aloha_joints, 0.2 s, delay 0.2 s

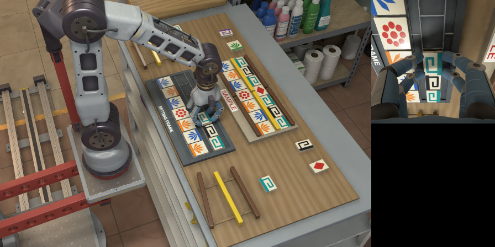R joints 11 -3 130 0 52 -11, 656 -66 42, 0 0 -100, 100 1 0, 31, tips 18 -24 146, 18 23 146, -18 23 146, -18 -25 146. Torso joints 245. Base. Camera 245 -946 1165, 23 60 -77, 93 -36 0
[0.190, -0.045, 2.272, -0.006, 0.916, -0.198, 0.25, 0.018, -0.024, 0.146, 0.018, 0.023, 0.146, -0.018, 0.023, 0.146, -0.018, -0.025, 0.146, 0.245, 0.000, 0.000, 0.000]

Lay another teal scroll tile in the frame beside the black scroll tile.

[0.190, -0.032, 2.285, -0.006, 0.890, -0.198, 0.13, 0.018, -0.022, 0.145, 0.018, 0.020, 0.145, -0.018, 0.020, 0.145, -0.018, -0.022, 0.145, 0.245, 0.000, 0.000, 0.000]
